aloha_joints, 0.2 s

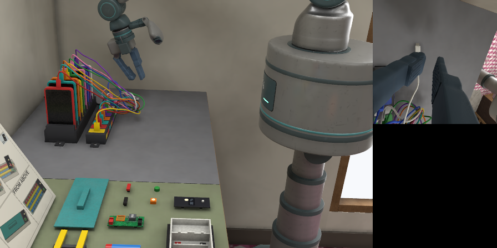R joints 21 64 76 -12 59 -95, 555 -251 95, -36 -5 -93, -93 16 34, 17. Torso joints 325. Base. Camera 444 1160 539, -4 -91 -40, -100 2 4
[0.372, 1.125, 1.319, -0.202, 1.028, -1.661, 0.19, 0.325, 0.000, 0.000, 0.000]

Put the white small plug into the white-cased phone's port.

[0.371, 1.186, 1.283, -0.209, 1.001, -1.652, 0.19, 0.325, 0.000, 0.000, 0.000]
